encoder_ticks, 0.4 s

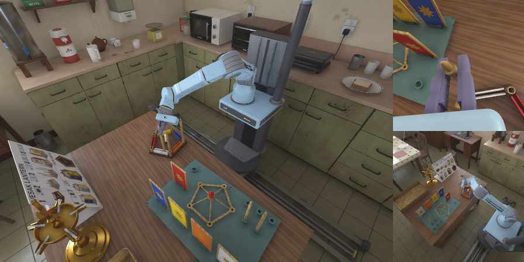R joints -25 56 -57 99 100 78 44, 733 -17 232, 76 39 -52, 45 -89 -1, 10. Torso joints 536. Base. Camera 1034 595 843, -48 -54 -69, -72 69 -3
1763,2687,1401,3173,3187,2938,2545,10,536,0,0,2048

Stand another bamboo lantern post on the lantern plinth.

1868,2731,1397,3101,3180,2958,2567,0,537,0,0,2048
